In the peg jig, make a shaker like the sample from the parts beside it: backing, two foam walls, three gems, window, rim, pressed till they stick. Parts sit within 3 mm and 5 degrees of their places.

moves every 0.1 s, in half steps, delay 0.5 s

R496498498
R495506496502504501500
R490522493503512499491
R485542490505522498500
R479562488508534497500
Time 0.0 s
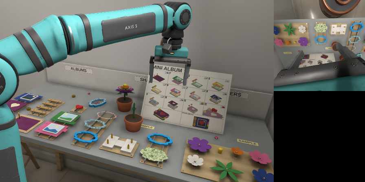C525 R531575429500600500401500512110

R476578486511542496500
R477586484511548496500
R477586487512550495500
R479586488512550495500
R483574489512552493500
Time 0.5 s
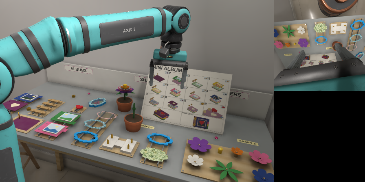C525 R530579428500600501402500519101

R486560491512552493500
R491546491511552492500
R495540493511552492500
R495538493510550489500
R494536495510550489500
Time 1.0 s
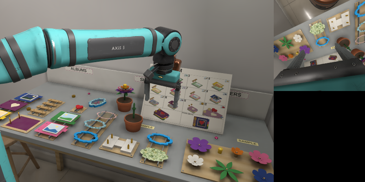C525 R526596426505600508413500550101

R495538493508550488500
R495538493508552488500
R495538491506552487500
R495538491505552489500
R495540491503552488500
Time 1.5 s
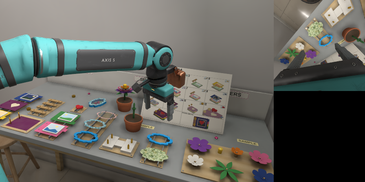C525 R525606425514598512436500577101

R495542491503552488500
R494544490503552486500
R494546490503550486500
R493550488500550487500
R493554488500552487500
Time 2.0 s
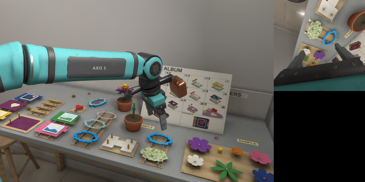C525 R524614423525596509466500594101

R493560488500550487500
R491562487499548488488
R490558488498540490500
R492546489499530493500
R495532493498520495500
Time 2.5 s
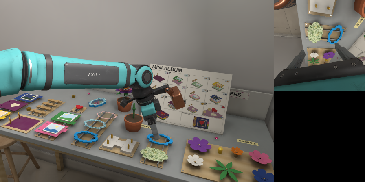C525 R523623422535594500501500600101

R496520494499512497500
R497512496
hold
hold
hold
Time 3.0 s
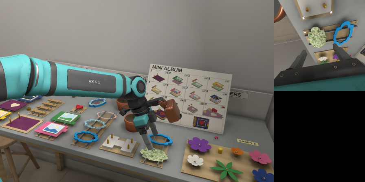C525 R522634420540591488529500596089

hold
hold
hold
R497496496
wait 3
R501500498
R504512497
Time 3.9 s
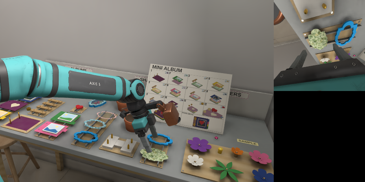C525 R521637419540591486532500595089

R506526496
R510546494
R511558492500500500493
R511556492
R508544493
R504528495
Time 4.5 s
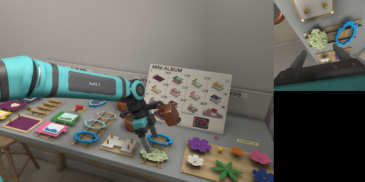C525 R522638419540591486532500595089

hold
R501504498
hold
R500498500500500500491
R498498499
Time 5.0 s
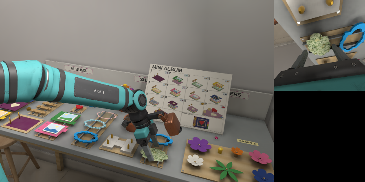C525 R524647418540591486532500595082

hold
hold
hold
hold
R498480499
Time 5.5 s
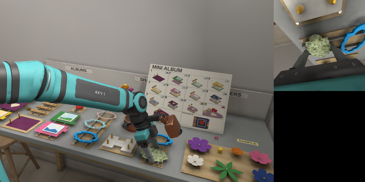C525 R524649418540591486532500595076

R496462500
R479444507
R459438516
R428450529
R402466541
R384484550
R379496552
R382502551
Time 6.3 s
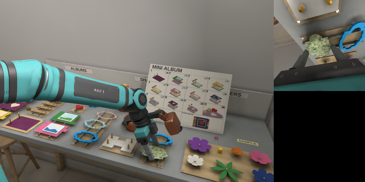C525 R523645418540591486532500595076

R391506545
R414508536
R439508524
R463506513
R479502507
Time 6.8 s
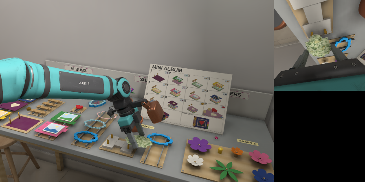C525 R504638427541590486532500595076

R488500503
hold
hold
hold
hold
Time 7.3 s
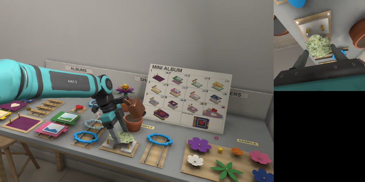C525 R490640434541590486532500595076

R500510500
R500520500
R500530500
R500534500
R501534498
R500530500
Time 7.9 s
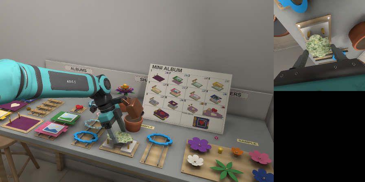C525 R489640434540591486532500595076

R499520497
R499512497500500500509
hold
hold
hold
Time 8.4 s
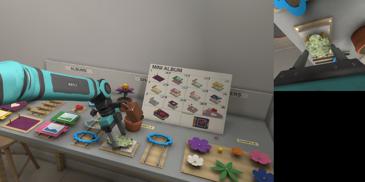C525 R489646434540591486532500595076

hold
hold
R498478499
R503458499500500500486
R522438504
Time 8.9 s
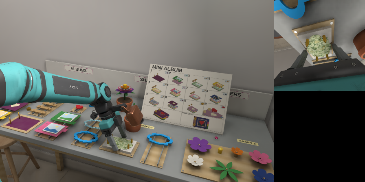C525 R489648434540591486532500595085

R548432510502500501472
R584444519501500503500
R613462524503500504482
R633480529
R641492531501500503500
R637498529501500503500
R627502526501500503492
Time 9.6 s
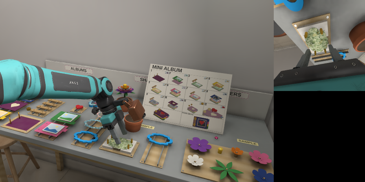C525 R493640435540591487532500595044

R601502520
R572502513
R543502508
R522500504
R512500503
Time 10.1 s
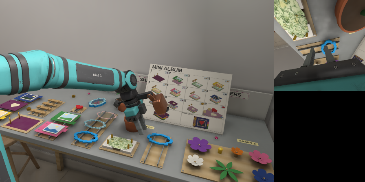C525 R515637440537592487532500595032

hold
hold
hold
hold
R501508498
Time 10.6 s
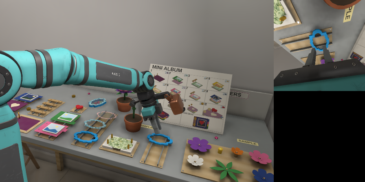C525 R530638443536592487532500595024

R504520497
R506538496
R509548495
R508546497
R506536496
R504520497
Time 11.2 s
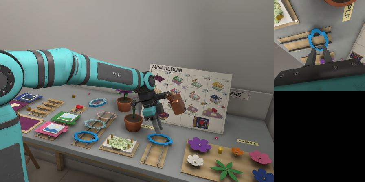C525 R531638444537592488532500595024

R501510498500500500515
hold
hold
hold
hold
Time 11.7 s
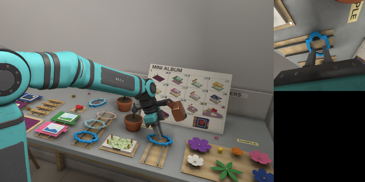C525 R533646443536592487532500595024

hold
R496478498
R493458497
R469440491
R440436486
R404450478
R378468472
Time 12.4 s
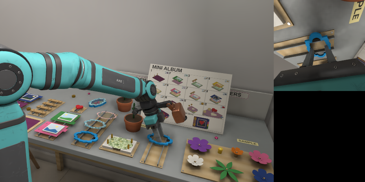C525 R533647443536592487532500595036

R362484468
R356496468
R357502468
R368508469
R396508476
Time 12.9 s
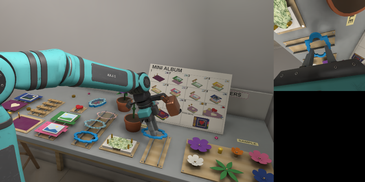C525 R523638441537592487532500595036

R426508482
R454506489
R472502493
hold
hold
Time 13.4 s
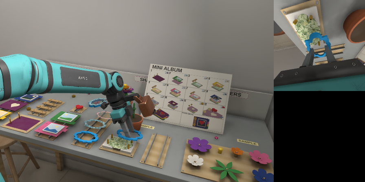C525 R497638436537592488532500595036

hold
hold
R499508497
R499520497
R499528497
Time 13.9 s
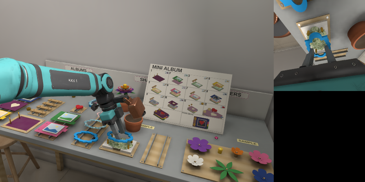C525 R489639434537592487532500595036

R498532499
R498530499
R498528499
R498522499
hold
hold
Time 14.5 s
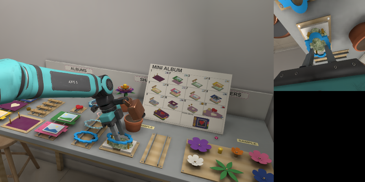C525 R489641434536592487532500595036

R499502497
hold
R499500497502500501490
hold
hold
